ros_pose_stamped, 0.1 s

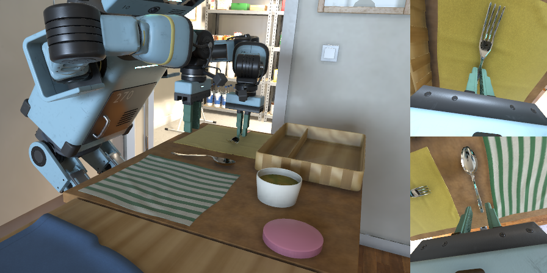R 423 -182 890, 0 0 -100, -6 -100 0, 30. L 495 47 827, -1 0 -100, -100 4 1, 7. Base. Camera 785 -975 1129, -36 89 -29, 92 39 5
right_pose: {position: {x: 0.4228, y: -0.1822, z: 0.8896}, orientation: {x: -0.999, y: 0.032, z: 0.002, w: 0.002}}
right_gripper: {position: 0.0301}
left_pose: {position: {x: 0.4946, y: 0.0465, z: 0.8269}, orientation: {x: 0.692, y: -0.722, z: -0.004, w: 0.003}}
left_gripper: {position: 0.0073}
base: {forward: 0.0000, left: 0.0000, turn_left: 0.000}

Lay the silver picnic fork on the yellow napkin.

right_pose: {position: {x: 0.4306, y: -0.1826, z: 0.8686}, orientation: {x: -1.000, y: 0.028, z: 0.002, w: 0.002}}
left_pose: {position: {x: 0.4953, y: 0.0473, z: 0.8159}, orientation: {x: 0.695, y: -0.719, z: -0.004, w: 0.003}}
left_gripper: {position: 0.0223}
base: {forward: 0.0000, left: 0.0002, turn_left: 0.000}
